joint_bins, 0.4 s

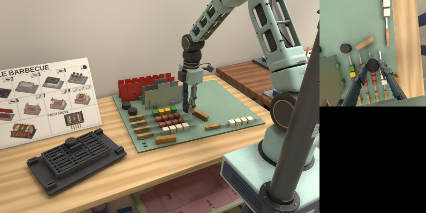R joints 0 35 4 105 -3 40 -86, 513 26 941, -1 0 -100, -100 -2 1, 40. Torso joints 419. Base. Camera -366 589 1575, 76 -37 -53, -43 -90 1

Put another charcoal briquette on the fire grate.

88 133 127 113 128 138 172 60 129 128 128 128
